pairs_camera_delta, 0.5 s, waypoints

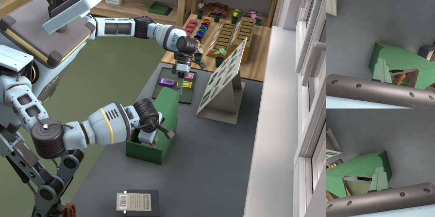R -32 112 1513, 12 48 87, -34 84 -42, 0. L 70 -71 1803, -16 98 7, -13 5 -99, 0. Base. Camera 1108, 8 -83 -55

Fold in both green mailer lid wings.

R: position x=-26 y=-28 z=+41 rotation rx=+1.1 ry=-3.9 rz=-2.4 grip=+1 | L: position x=-48 y=+13 z=-25 rotation rx=-0.7 ry=+3.5 rz=+2.7 grip=+1 | base forward=+0 left=+0 turn_left=+0.0
